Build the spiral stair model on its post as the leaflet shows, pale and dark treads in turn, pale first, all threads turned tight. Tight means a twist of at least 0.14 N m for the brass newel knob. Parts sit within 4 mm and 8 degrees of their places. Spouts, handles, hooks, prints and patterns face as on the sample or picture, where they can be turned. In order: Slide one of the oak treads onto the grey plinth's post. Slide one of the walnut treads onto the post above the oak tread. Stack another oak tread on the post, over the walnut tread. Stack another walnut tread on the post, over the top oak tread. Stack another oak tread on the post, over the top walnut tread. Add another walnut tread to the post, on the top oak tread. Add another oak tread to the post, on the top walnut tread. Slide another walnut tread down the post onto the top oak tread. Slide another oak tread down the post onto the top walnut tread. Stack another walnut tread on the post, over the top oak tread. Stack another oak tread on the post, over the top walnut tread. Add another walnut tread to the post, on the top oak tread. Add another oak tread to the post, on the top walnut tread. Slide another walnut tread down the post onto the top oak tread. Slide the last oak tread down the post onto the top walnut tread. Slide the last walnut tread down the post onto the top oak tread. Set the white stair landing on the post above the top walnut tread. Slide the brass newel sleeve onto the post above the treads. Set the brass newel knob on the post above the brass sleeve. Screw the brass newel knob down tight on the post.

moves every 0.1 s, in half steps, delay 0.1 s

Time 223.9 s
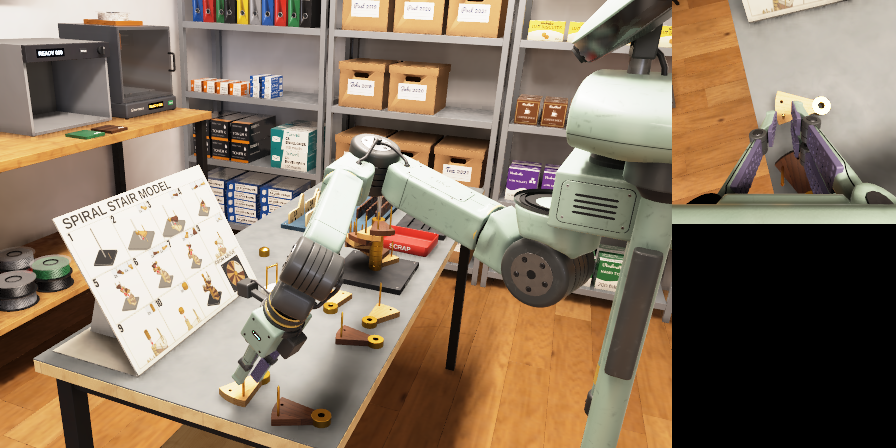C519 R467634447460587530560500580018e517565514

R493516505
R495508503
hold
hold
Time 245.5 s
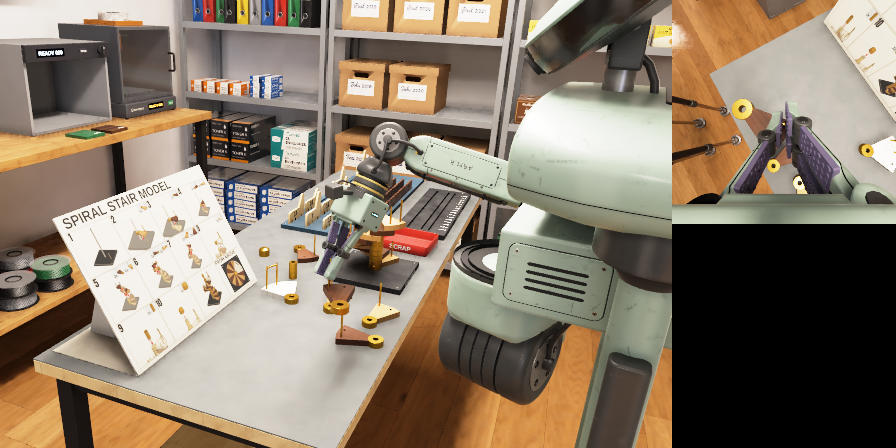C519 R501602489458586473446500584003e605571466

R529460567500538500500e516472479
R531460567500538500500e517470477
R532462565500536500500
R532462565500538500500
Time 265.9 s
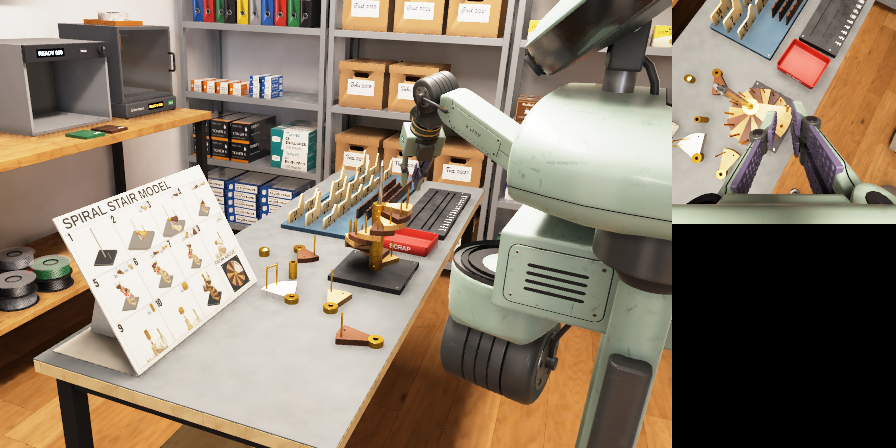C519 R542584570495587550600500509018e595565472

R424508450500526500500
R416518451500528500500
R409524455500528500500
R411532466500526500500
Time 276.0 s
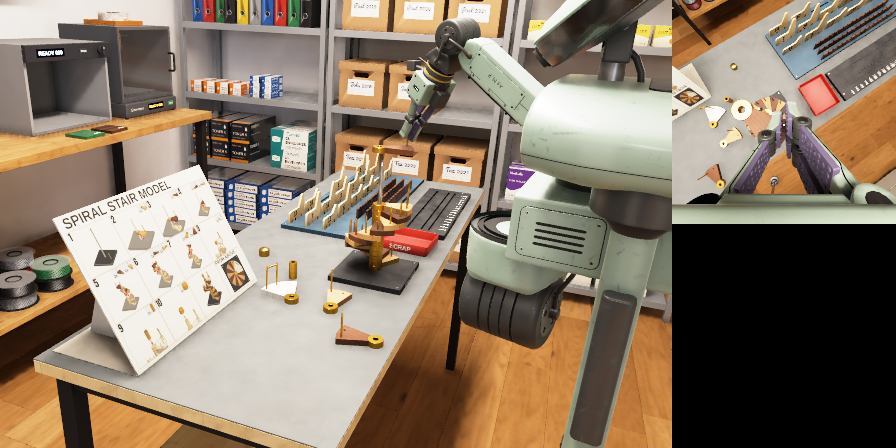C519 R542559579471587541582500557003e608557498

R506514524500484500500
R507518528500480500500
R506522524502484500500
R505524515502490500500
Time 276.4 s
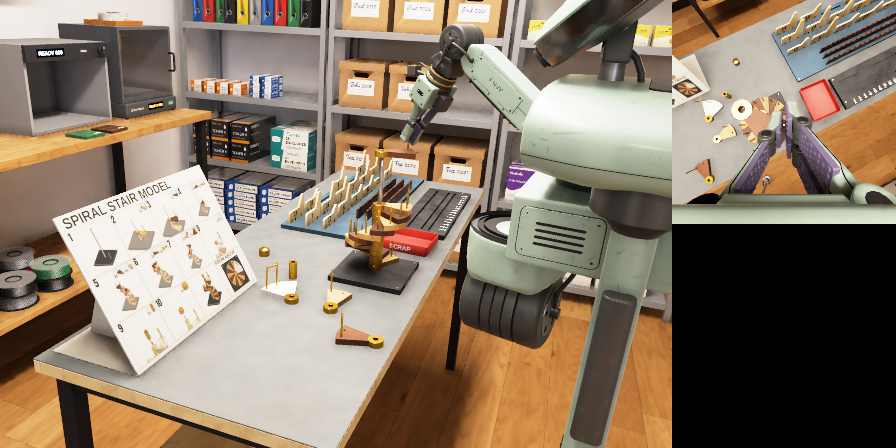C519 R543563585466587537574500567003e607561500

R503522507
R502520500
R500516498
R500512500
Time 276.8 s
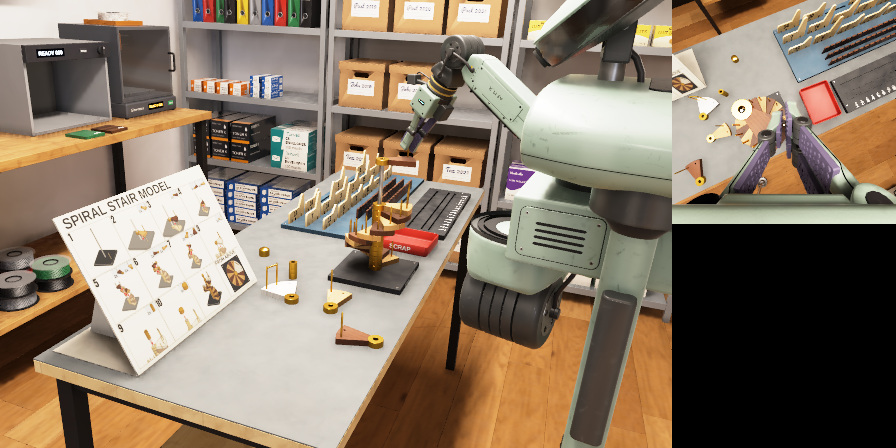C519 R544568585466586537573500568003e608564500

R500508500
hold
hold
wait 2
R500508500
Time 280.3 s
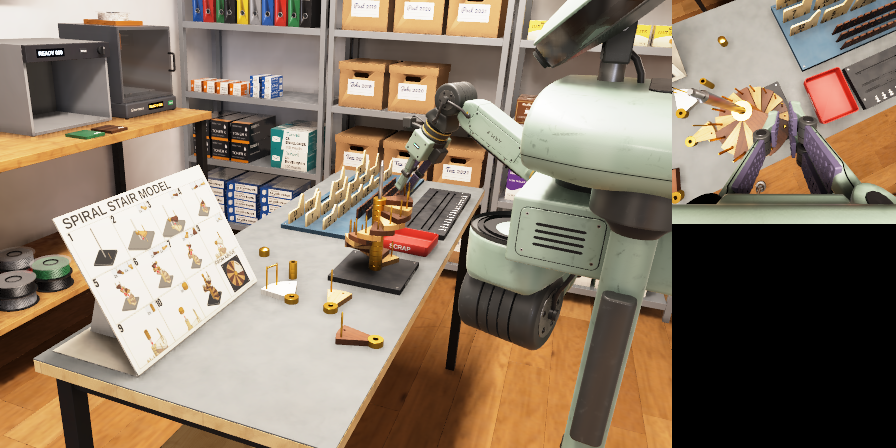C519 R543591585466587536573499568012e614578499

R516458483
R517452475500496500500
R504460458500488500500
R485478440500482500500
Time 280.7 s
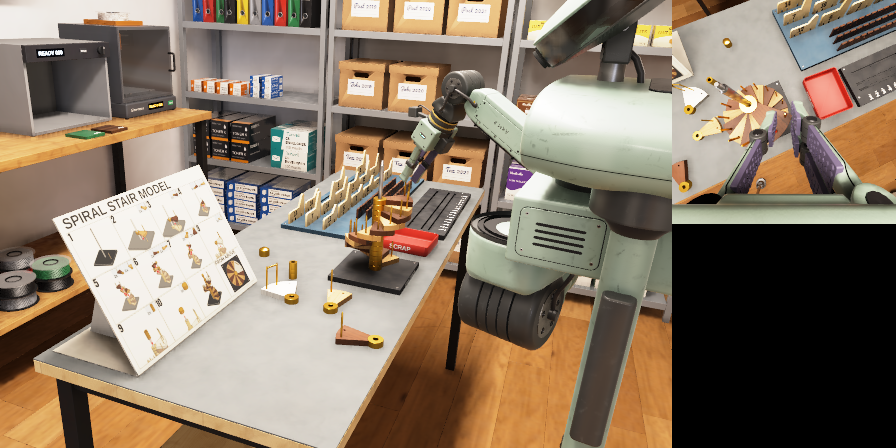C519 R546582580466587536571499570018e617574497

R467496422500478500500
R456510412498474500500
R449530410498470502500
R445548420498466502500
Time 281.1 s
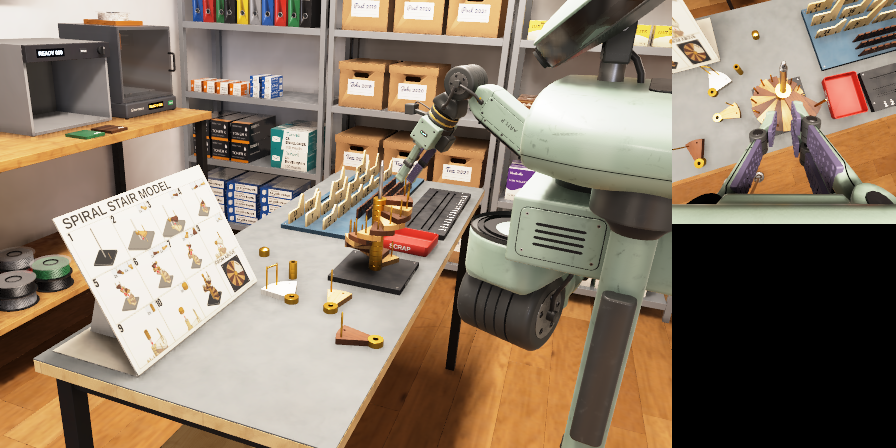C519 R540581566461587531560499580018e620576495

R439564437498464500500
R436574451498462500500
R436578463498462502500
R437584469500462502500
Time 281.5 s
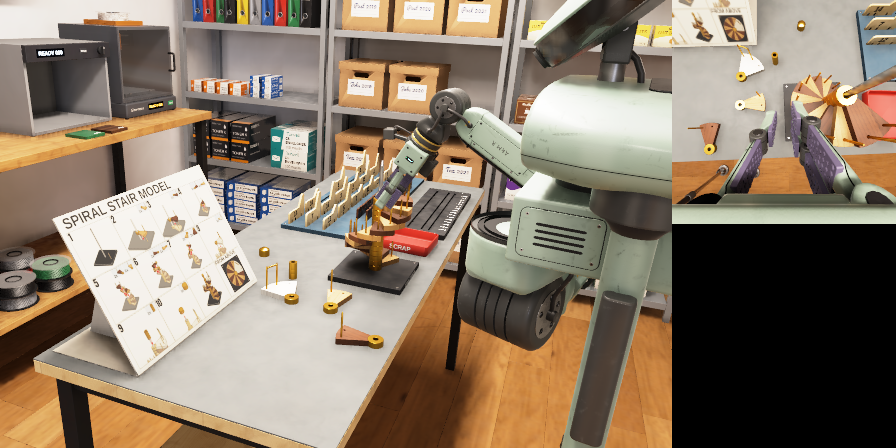C519 R525596550453587517534500594018e619589497

R440586476500466500500
R445588479500468500500
R458574486500474500500
R469564490500480500500
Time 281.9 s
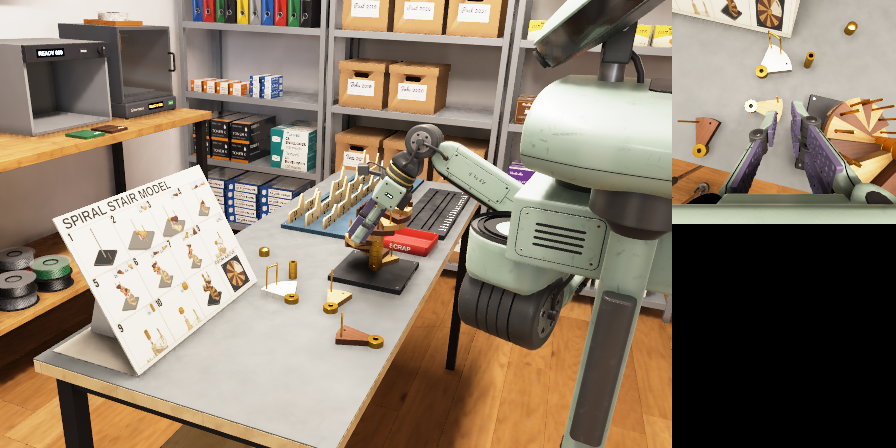C519 R513615545450587505510500600018e613600500

R480544496500488500500
R490528498500494500500
R496510499
hold
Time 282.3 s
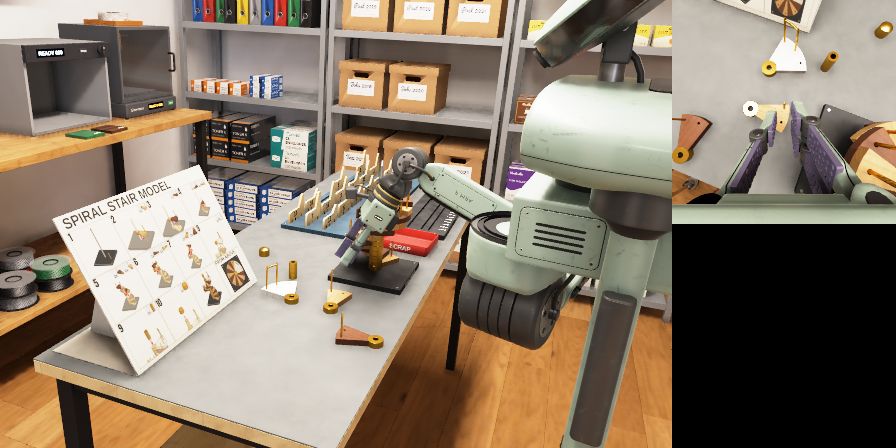C519 R509623544450587501501500600018e611604500

R500500500
hold
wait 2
R494510501
R485522501
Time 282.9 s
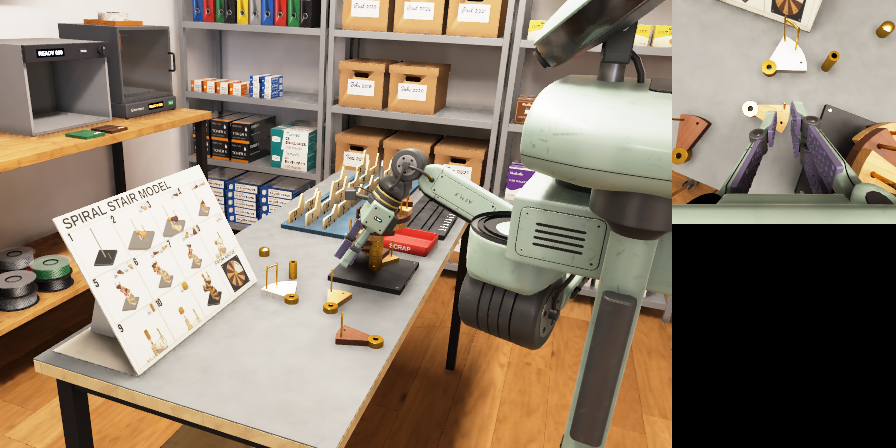C519 R509623544450587501502500600018e611604500

R477538502
R473546501
R475542501
R480536500
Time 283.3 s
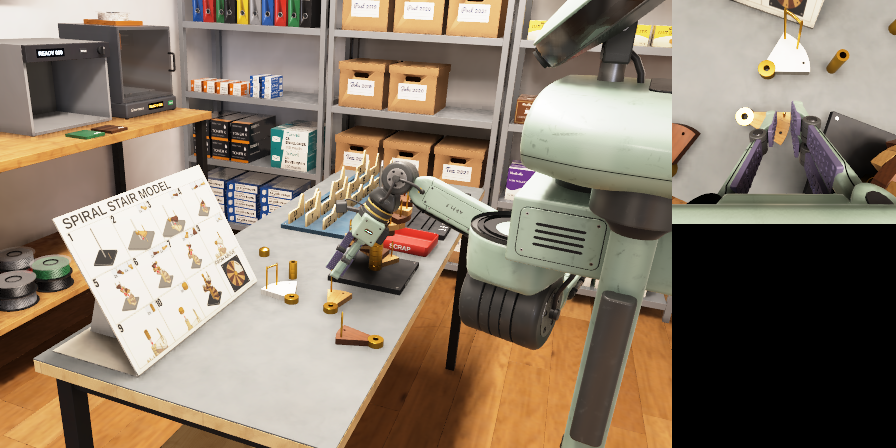C519 R503633545450587501501500600018e608608501

R486524499
R492516500
hold
R498502500
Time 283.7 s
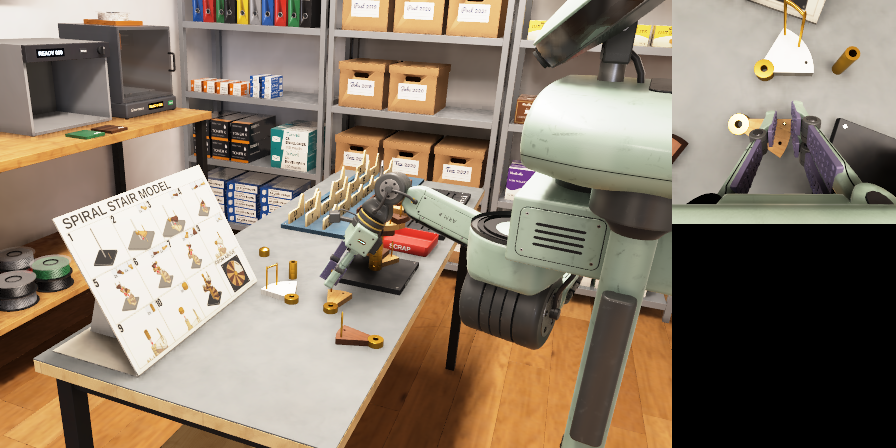C519 R501637545450587501502500600018e607610501

R500500500500500500482
R500500500
hold
hold
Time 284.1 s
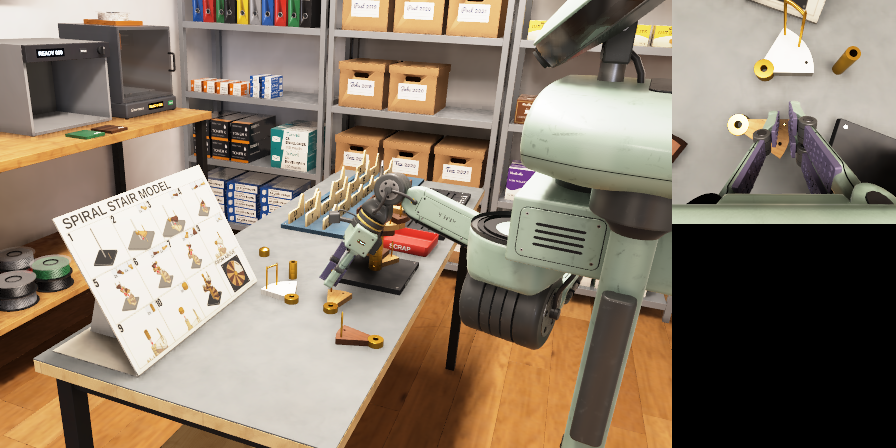C519 R501637545450587501502500600008e607610501

hold
hold
hold
hold
R500486500
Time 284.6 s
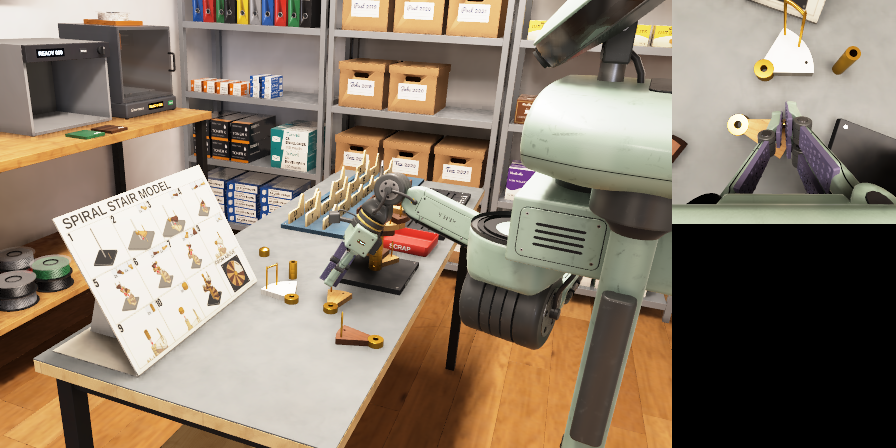C519 R501637545450587501502500600003e607610501

R500470500
R504448503
R509430506500504500500
R520412510500508502500e503460507
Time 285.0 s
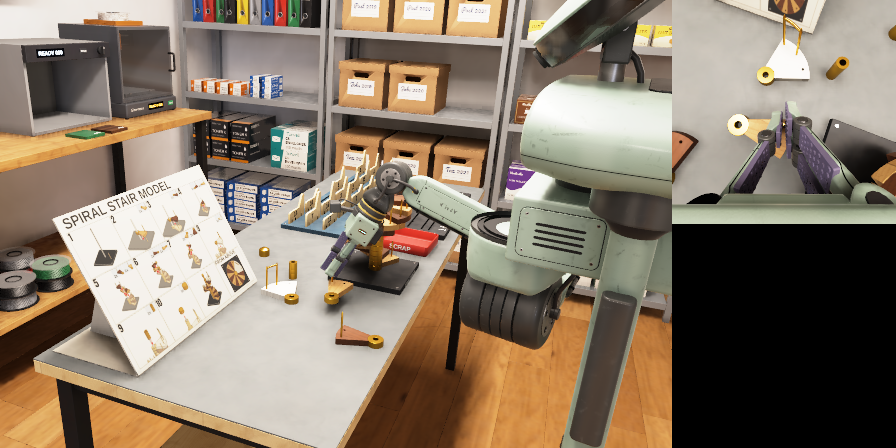C519 R502626545450587502503500600003e607604503

R532404514498510500500
R541406518498512500500
R547406522500516500500
R551406522500516500500
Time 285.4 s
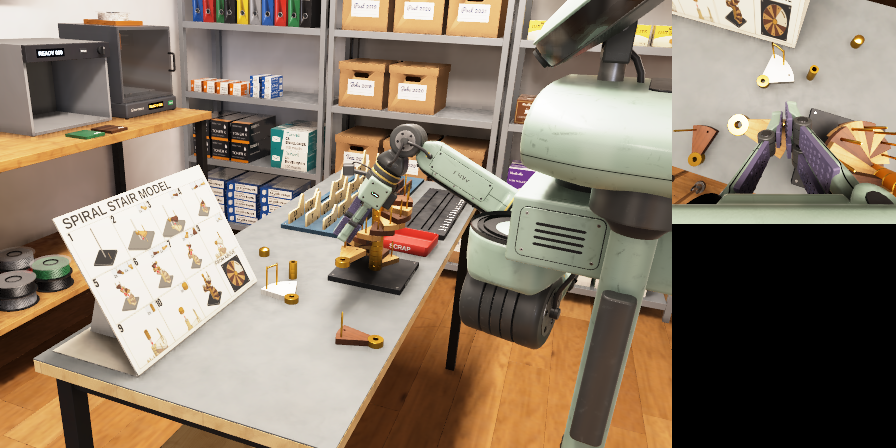C519 R511606549450587506512500599003e610593503

R552410525500516500500
R553414531500518500500
R554416535500522500500
R553416539500524500500
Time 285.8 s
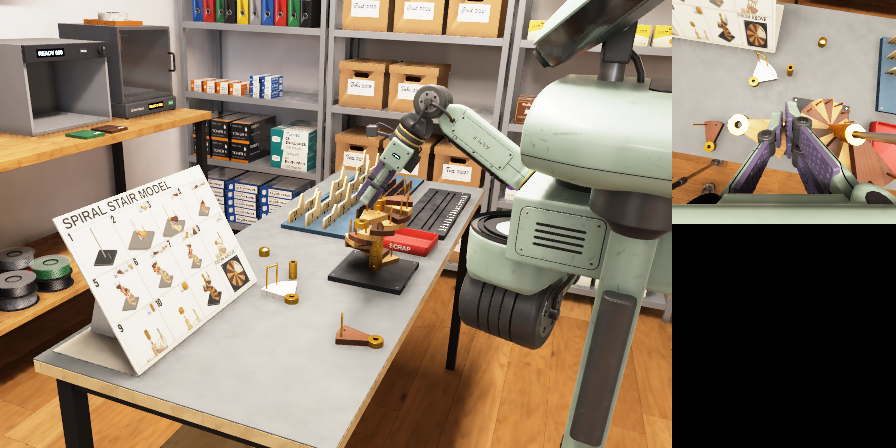C519 R522587555452587513526500597003e613581501

R552418545500526500500
R551422553500528500500
R547426560500530500500
R544434568500532500500
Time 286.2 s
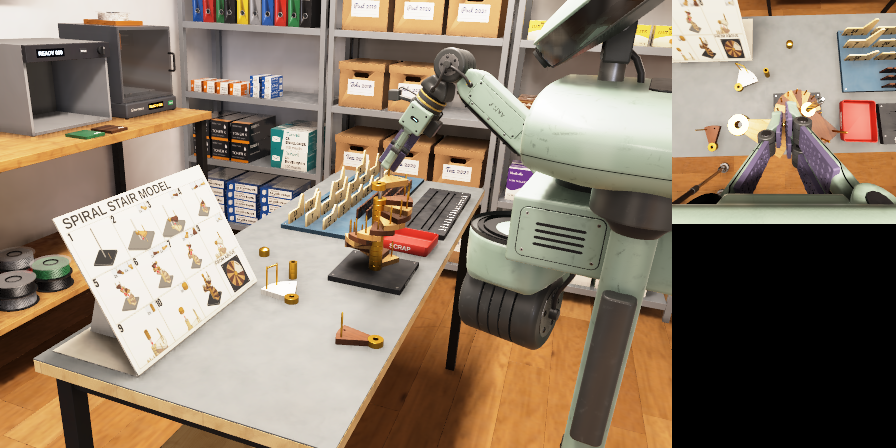C519 R532571565455587521543501590003e612572500

R537444571502532498500
R531458569502530498500
R521476559502524500500
R514490544502518500500
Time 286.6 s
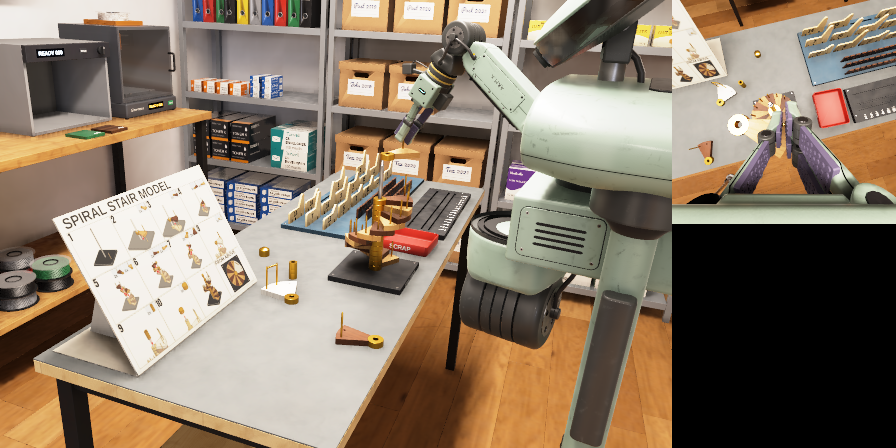C519 R540560581461587531563500578003e605559501

R507496528502512500500
hold
R502500502
hold
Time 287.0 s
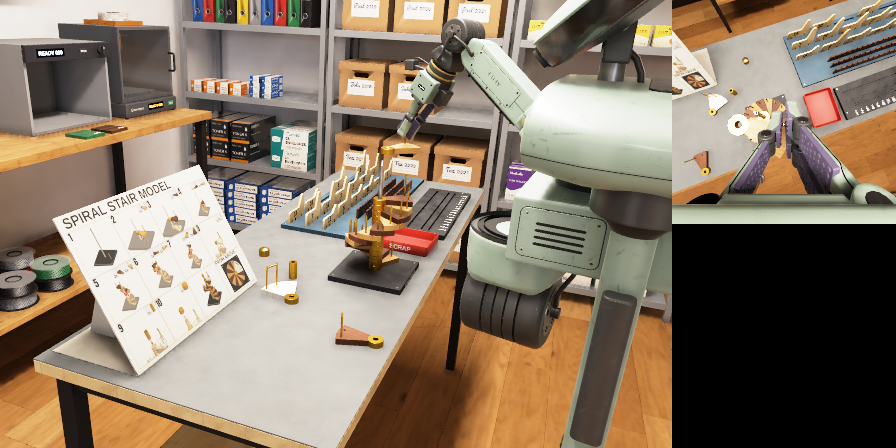C519 R541559584463586534567500574003e604558501

R500500500
hold
hold
R498504508498500500500
R494510519
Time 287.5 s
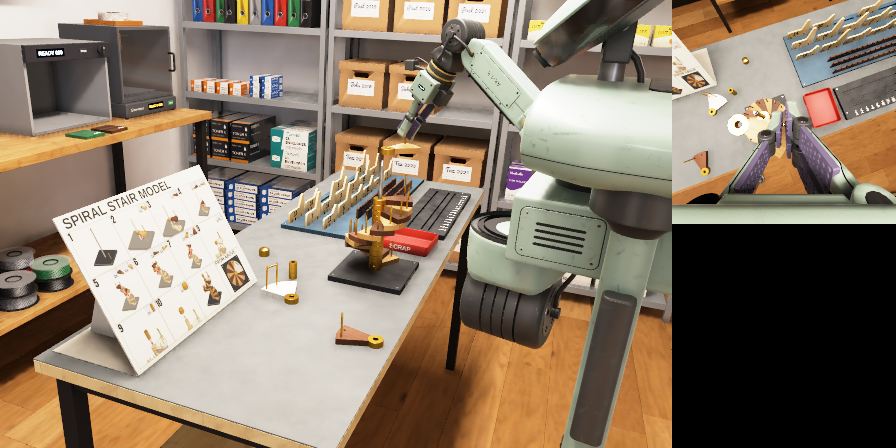C519 R541559585463587533567500574003e603558502

R493516527500502500500
R492520531500504500500
R494522519
R496522509
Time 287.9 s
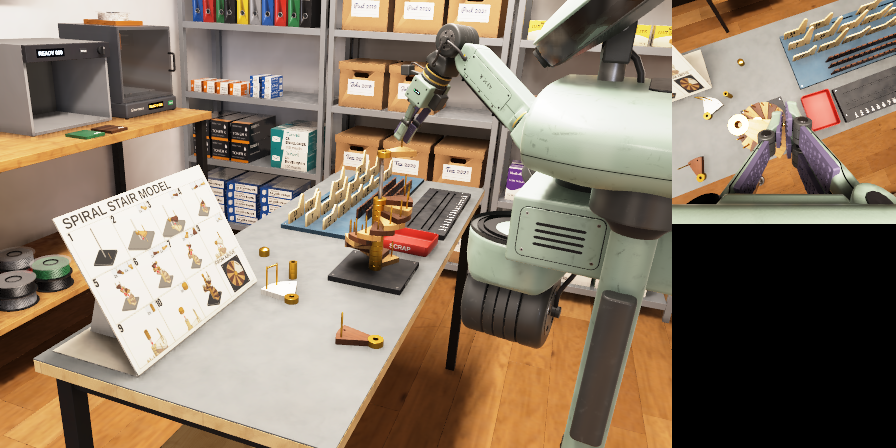C519 R540564590464587533568500573003e599560504

R500520502
R502518500
R500516500
R500512500
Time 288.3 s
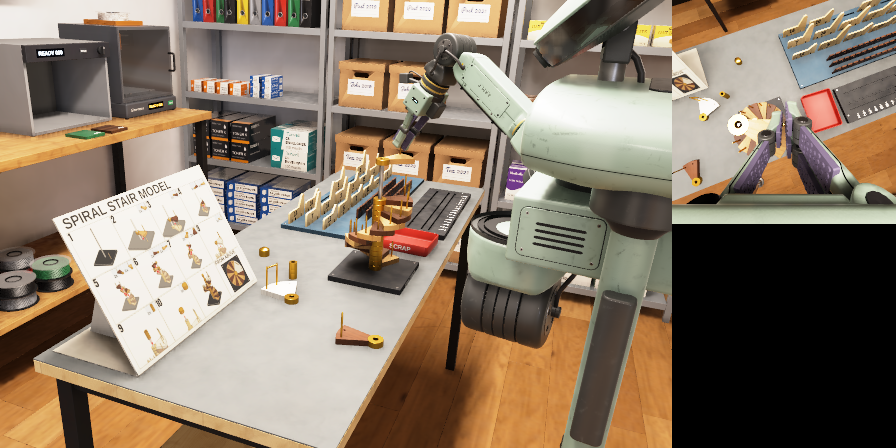C519 R540568591464587534568500573003e601562504

R500506498
hold
hold
hold
R500510500
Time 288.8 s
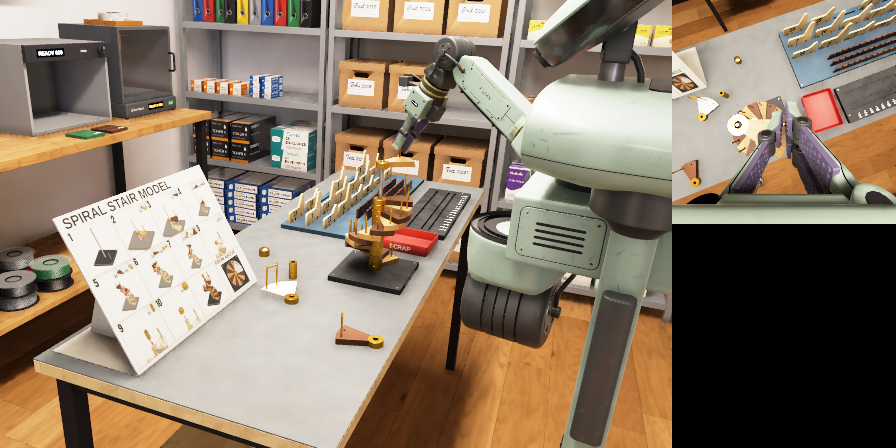C519 R540569591464587534568500573003e602563504

R500518500
R500520500
R500518500
R500510500
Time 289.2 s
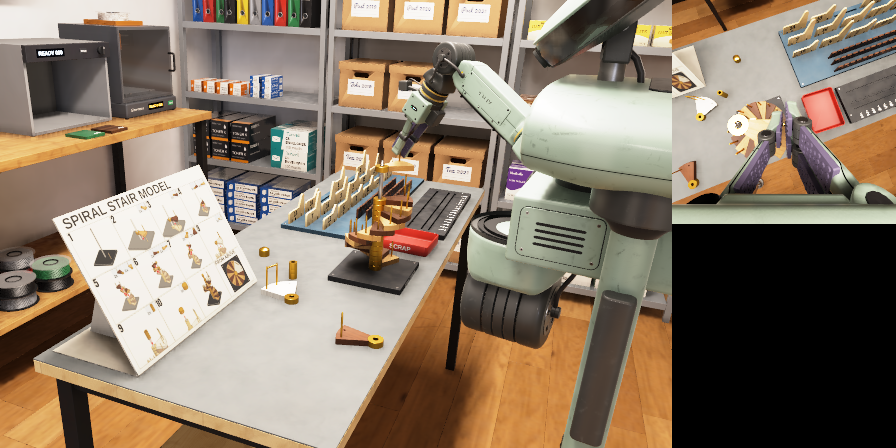C519 R540572591464587534568500573003e603565504

hold
hold
R500502498
R500506498
R500512500
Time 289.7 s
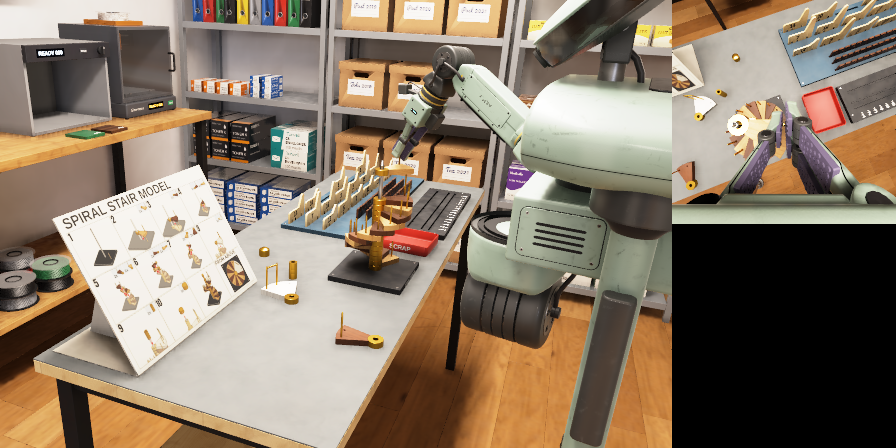C519 R540574591464587534568500573003e604566504

R500514500
R500520500
R500528500
R500536500
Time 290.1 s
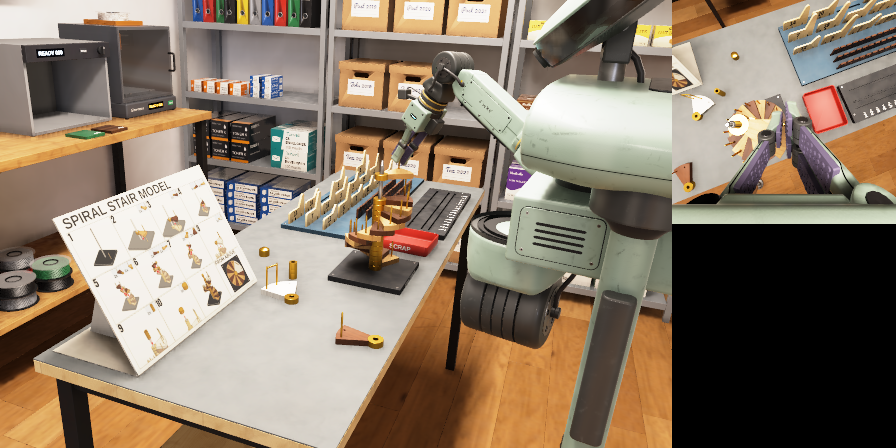C519 R540578591464587534568500573003e605569504

R500538500
R500536500
R498528500500498500500
R498520500
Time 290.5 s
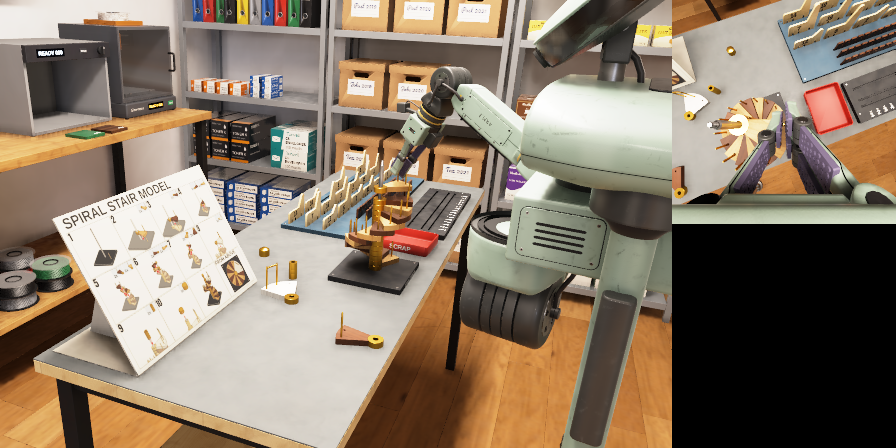C519 R539586591464587534568500573003e607573503

R500512500500498500510
R500506500500500500506
hold
hold
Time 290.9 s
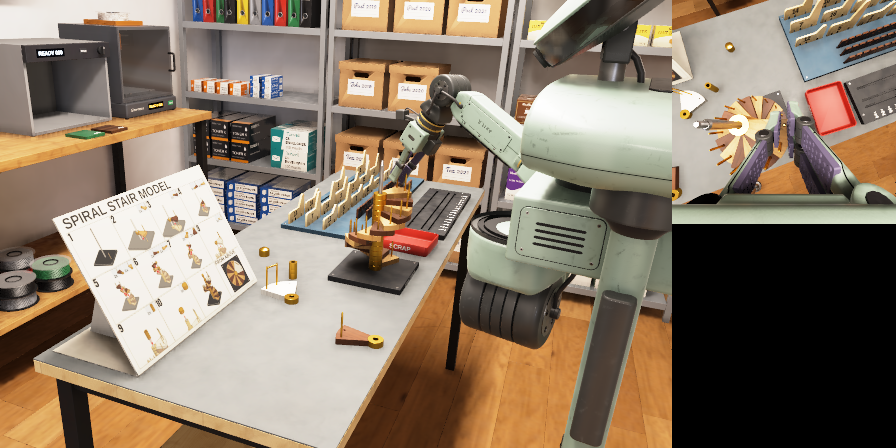C519 R539588591464587534568500574012e608574503

hold
hold
R505488495
R510476490
R517460485
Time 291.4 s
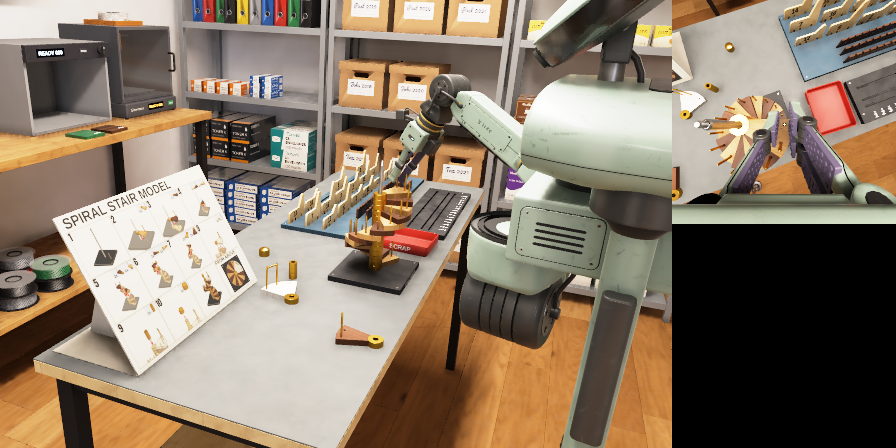C519 R540586590464587534568500574012e608573503

R520454484500498500506
R513468486500488500500
R506484489500478500500
R503494486498472500500
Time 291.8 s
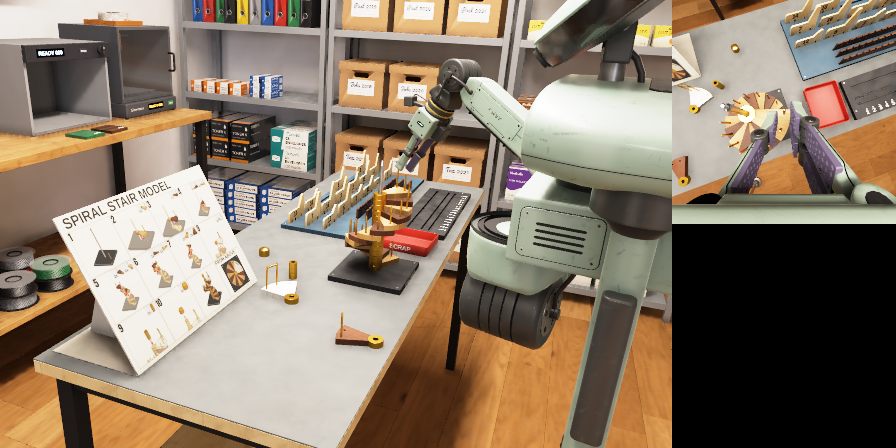C519 R543579587462587533565500576018e609570501

R504492480500466500500
R505490473500464500500
R505490466500464500500
R502492462500464500500
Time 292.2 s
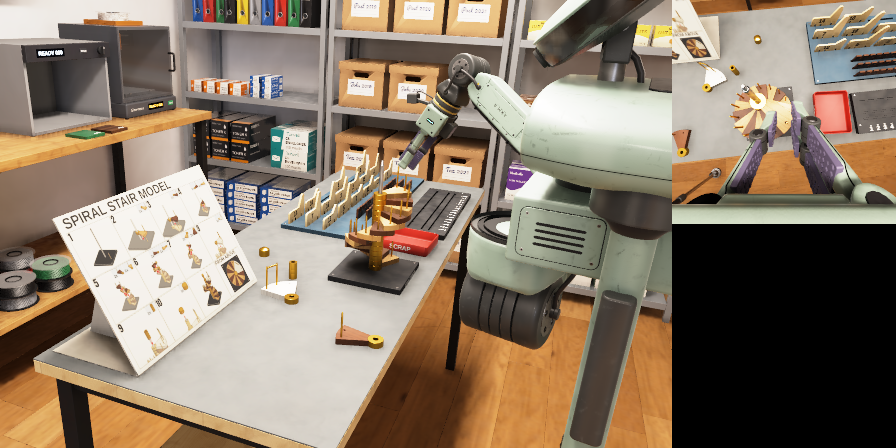C519 R544577582455587521542500591018e609571502

R501494455498464500500
R498498451498462500500
R494502450500464500500
R488506447500464500500e512498492
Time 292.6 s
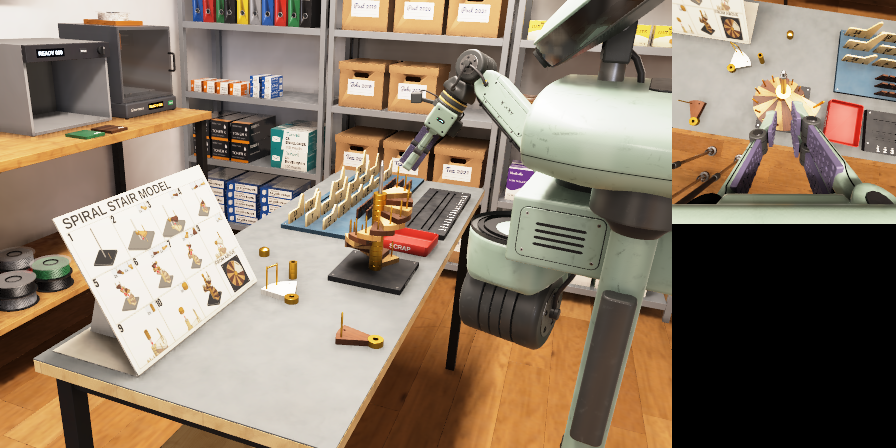C519 R544576572451587508515500599018e611573501

R486510446498464500500e515486487
R482512445498464500500e513488488
R479516443500462500500e512490490
R474520444500464500500e510492492
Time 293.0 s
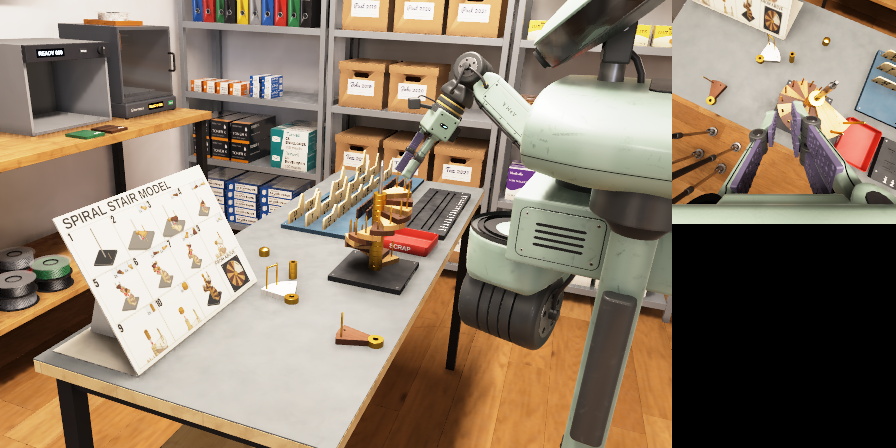C519 R540578560451587495488499599018e614571498

R473524444498464500500e502502498
R470528445498464500500e500512502
R468530445500464500500e497502504
R465534442498462500500e498502502
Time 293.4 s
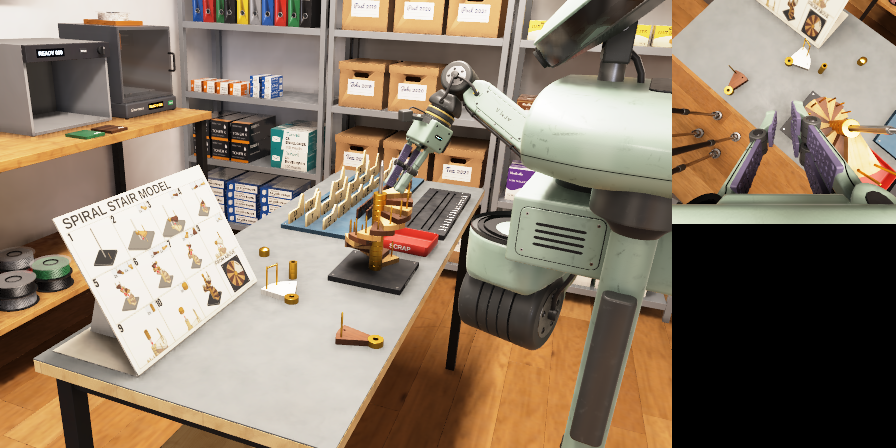C519 R534584548454587481462500592018e614571498

R465536442498464502500
R460540443500464502500
R460542443500462500500
R460544445500464500500e483506513
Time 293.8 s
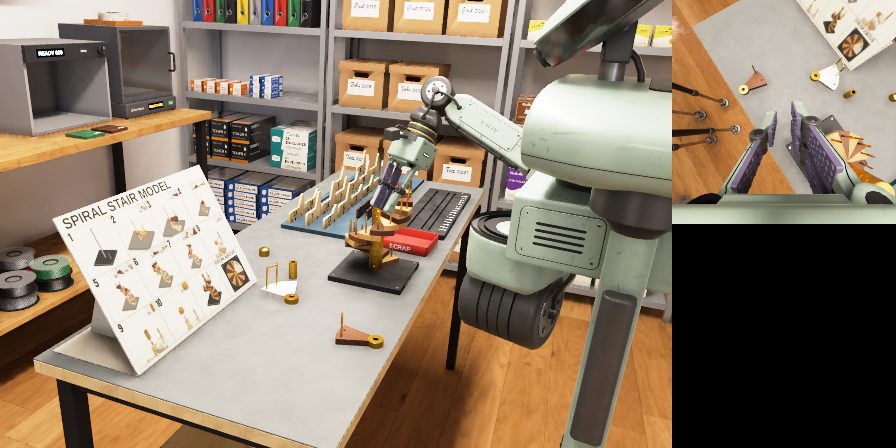C519 R527591537460587471441500581018e613574500

R460546445498464500500e484498511
R462548446498464500500e476506516
R462550446500464500500
R464552446500464500500
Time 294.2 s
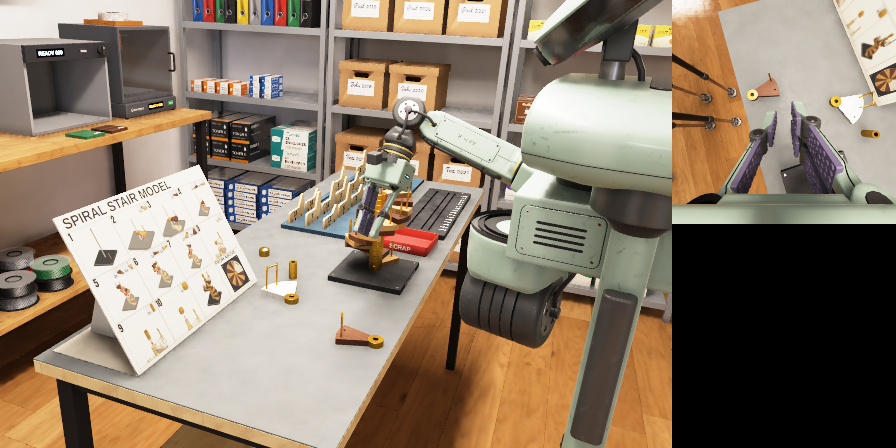C519 R518601525470587461421500561018e609576503

R466550446500464500500
R469550451500464500500
R473550452500464502500
R478548455498466500500e471512515
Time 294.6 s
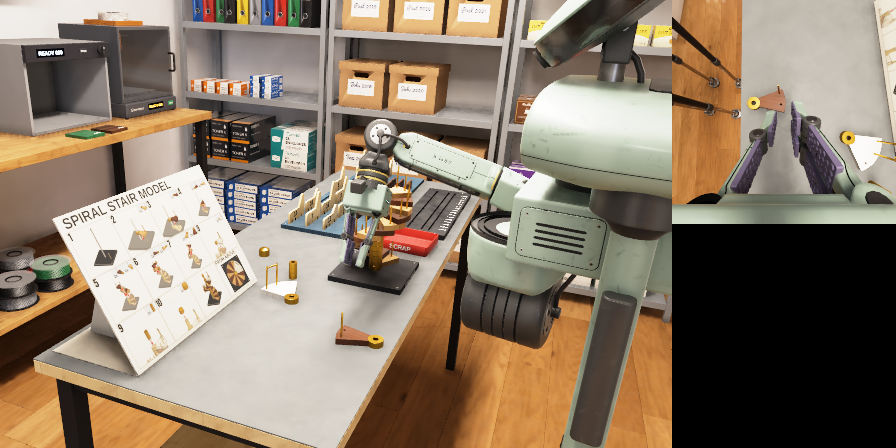C519 R510613512483587453406500534018e600584508

R485542460500466500500e478488510
R493530472500470500500e480488508
R498522481500478500500e484502507
R498514489500486500500e487504505
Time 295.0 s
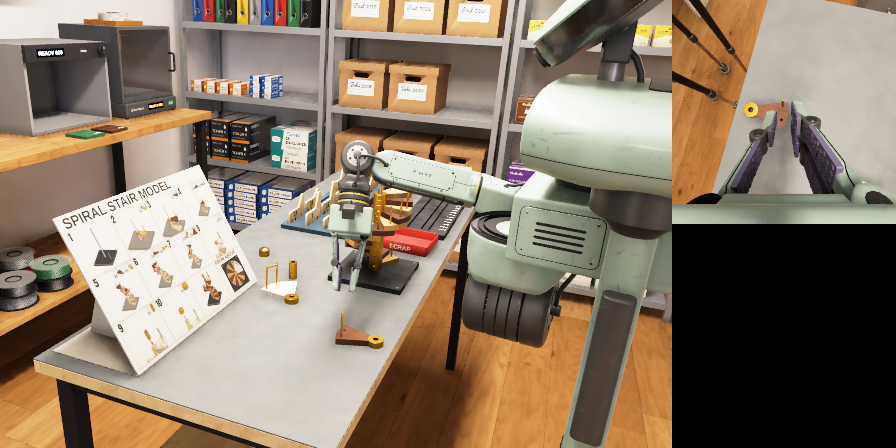C519 R507622504495587450401500511018e596583510

R499508496500490500500
hold
hold
hold
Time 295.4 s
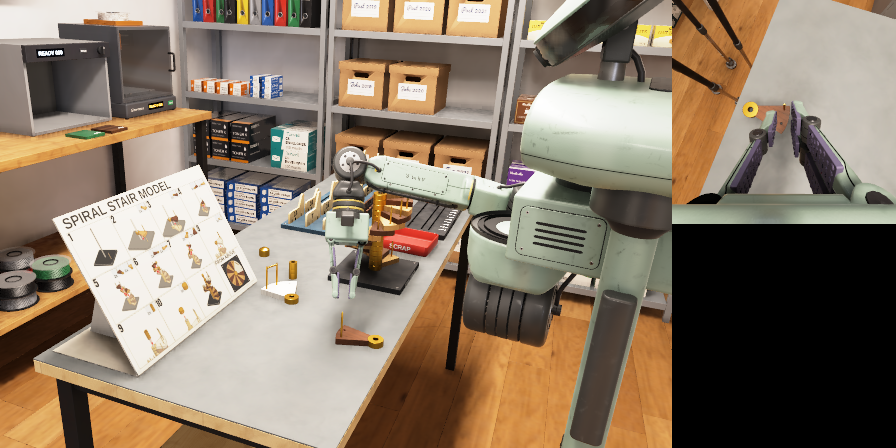C519 R507623503498587450400500505018e594584511

R501510494
R498522487
R498536479
R497546475
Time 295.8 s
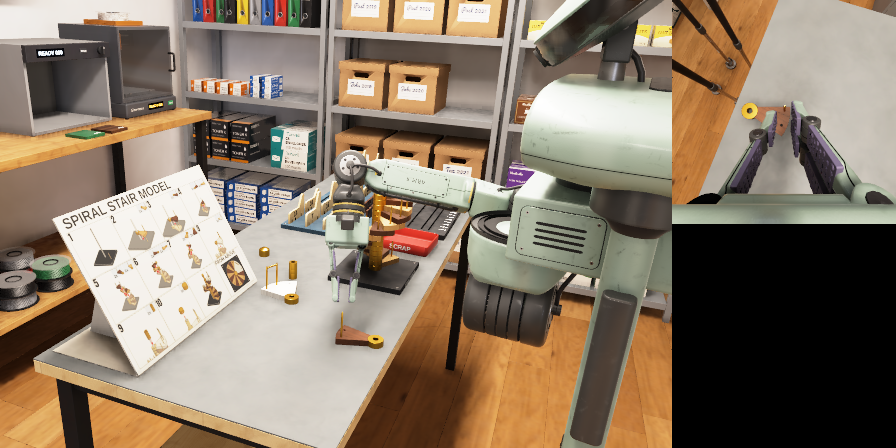C519 R507626501498587450400500505018e595586511

R499544475
R500534482
R501524486
R500516492
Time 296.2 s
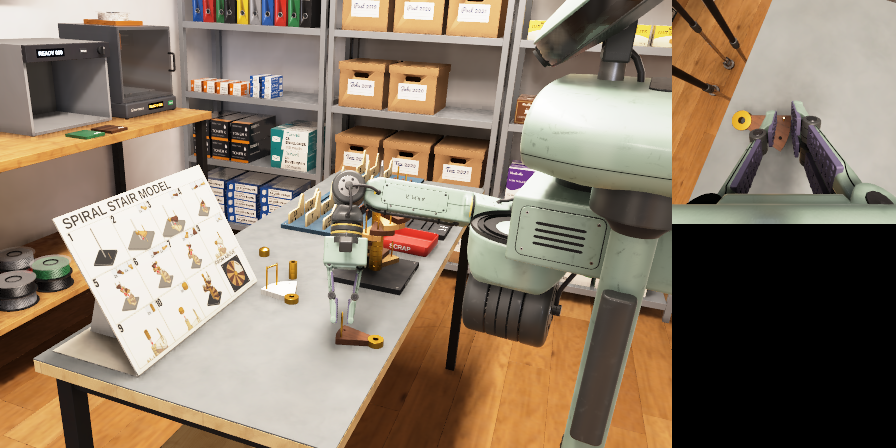C519 R506634497498587450400500505018e596590510

R499508496
hold
hold
R500500500500500500482
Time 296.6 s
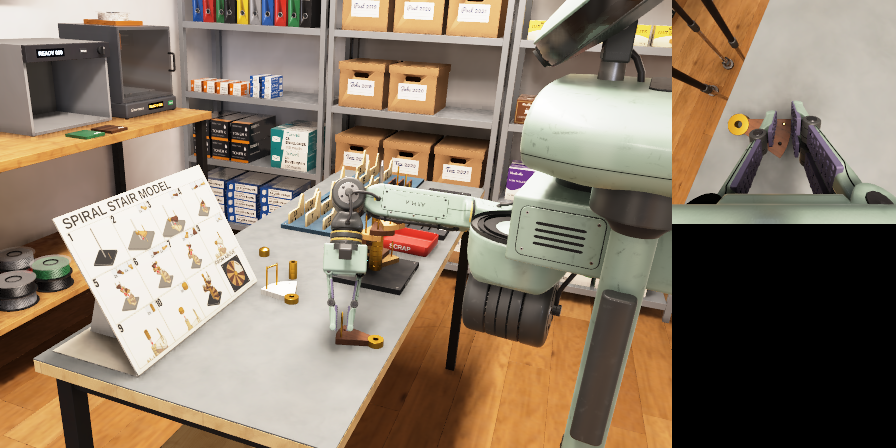C519 R506637496498587450400500505018e596591510

hold
hold
hold
hold
